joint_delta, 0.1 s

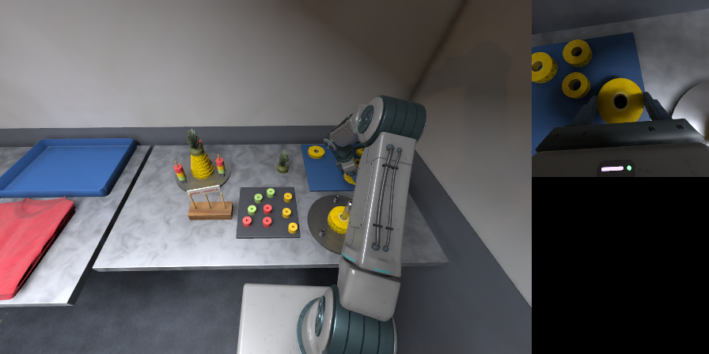R joints 15 50 11 90 -58 53 -57, 626 -203 48, 0 -56 -83, -100 0 0, 80. Torso joints 505. Base. Camera 2 153 714, 66 3 -75, 4 -100 0

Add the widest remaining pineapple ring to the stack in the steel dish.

R500434506559520514506494 B500500500
